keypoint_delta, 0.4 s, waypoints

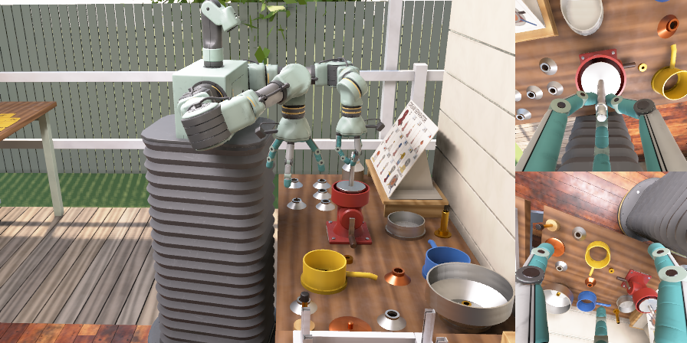R 87 511 1317, 0 100 0, 22 0 97, 142, tips 0 -82 147, 71 41 147, -71 41 147. L 293 594 1619, 2 100 -3, 32 -4 -95, 9, tips 0 15 146, 14 -6 146, -7 -2 145. Base. Camera 861, 0 36 93, 100 1 0

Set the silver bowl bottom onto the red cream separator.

R501500499499500501499500501 L500506500495501507506501492t502479488i479520483m505506496
